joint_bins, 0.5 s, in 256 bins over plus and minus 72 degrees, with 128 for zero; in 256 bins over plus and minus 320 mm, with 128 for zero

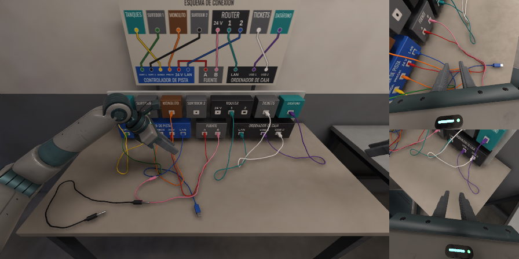R joints 109 96 -92 107 107 -75 -24, 504 -552 245, 47 34 -82, 58 -81 0, 30. L joints 62 37 -50 115 75 -83 2, 613 85 154, 26 -50 -82, -90 -44 -1, 30. Torso joints 647. Base. Head 0 36. Camera 140 -1 589, 81 0 -59, 0 -100 0

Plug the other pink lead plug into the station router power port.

128 128 128 128 128 128 128 60 114 149 135 122 159 124 61 59 128 128 128 128 128 128
